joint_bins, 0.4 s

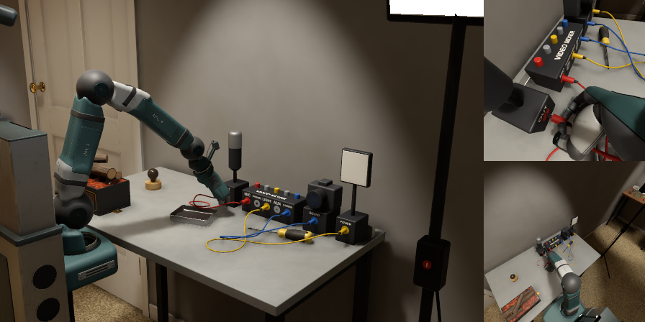R joints 13 9 123 22 92, 550 -79 33, 50 50 -71, 6 -83 -55, 2, tips 18 34 106, 18 57 108, 6 46 63. Torso joints 411. Camera -635 -1294 669, 70 66 -28, 69 -73 1

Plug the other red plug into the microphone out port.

127 134 120 130 128 1 129 135 121 130 122 120 128 128 128 128
